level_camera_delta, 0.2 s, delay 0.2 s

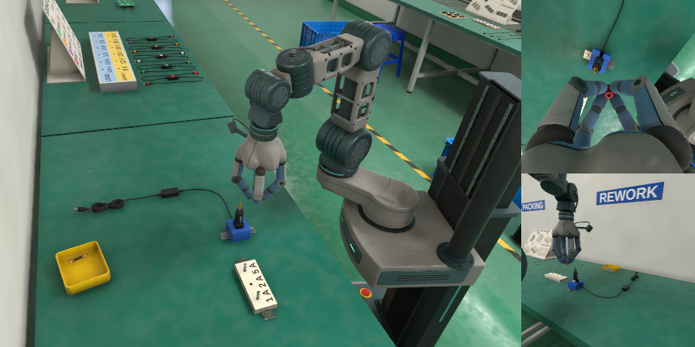R 47 604 759, 1 100 0, 100 -1 -1, 13, tips 0 -15 157, 17 0 157, 0 17 157, -15 0 157. Base. Camera 1543, 5 58 81, 100 -9 0

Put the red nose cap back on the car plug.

R461520501500492501487t500507497i491500496m500489494r509500495 B500500500
